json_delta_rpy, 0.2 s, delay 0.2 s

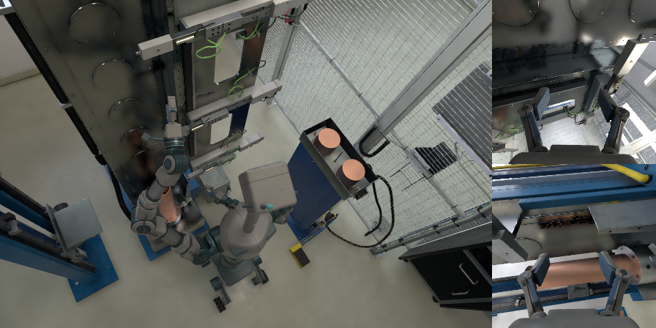R 440 -36 692, 88 46 -9, -11 0 -99, 83. L 435 127 1779, 88 -36 32, -34 1 94, 82. Base. Camera -215 358 2748, 30 -32 -90, -52 -85 13

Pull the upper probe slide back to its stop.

{"right": {"position": {"x": -0.6, "y": 0.7, "z": 19.4}}, "left": {"position": {"x": 0.3, "y": -0.3, "z": 19.4}}}
